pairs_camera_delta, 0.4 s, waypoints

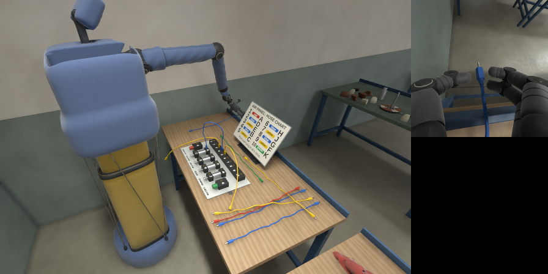R 361 -206 2003, 64 60 47, 30 37 -88, 31, tips 0 -27 159, 15 26 160, -15 26 160. Base. Camera 1847, -2 -82 -57

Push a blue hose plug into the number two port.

position x=+0 y=+0 z=+0 grip=-13 thumb thumb_x=+0 thumb_y=+7 thumb_z=+0 index index_x=+0 index_y=-6 index_z=+0 middle middle_x=+0 middle_y=-7 middle_z=+0 | base forward=+0 left=+0 turn_left=+0.0
